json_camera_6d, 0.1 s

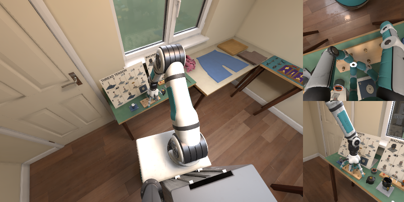R 13 -25 1037, 0 55 84, -76 -55 36, 13, tips 0 -14 132, 96 -31 142, 9 12 132, -8 12 132, -96 -31 142. Camera 906, 0 -55 -84
{"arm": {"position": [0.013, -0.025, 1.037], "rotation": [-0.654, 0.631, -0.417, -0.756, -0.547, 0.359], "gripper": 0.013, "thumb": [0.000, -0.014, 0.132], "index": [0.096, -0.031, 0.142], "middle": [0.009, 0.012, 0.132], "ring": [-0.008, 0.012, 0.132], "little": [-0.096, -0.031, 0.142]}}

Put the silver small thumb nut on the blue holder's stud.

{"arm": {"position": [-0.022, -0.024, 1.011], "rotation": [-0.428, 0.754, -0.498, -0.904, -0.358, 0.236], "gripper": 0.000, "thumb": [0.000, -0.011, 0.130], "index": [0.089, -0.029, 0.145], "middle": [0.006, 0.009, 0.130], "ring": [-0.007, 0.009, 0.130], "little": [-0.093, -0.030, 0.144]}}
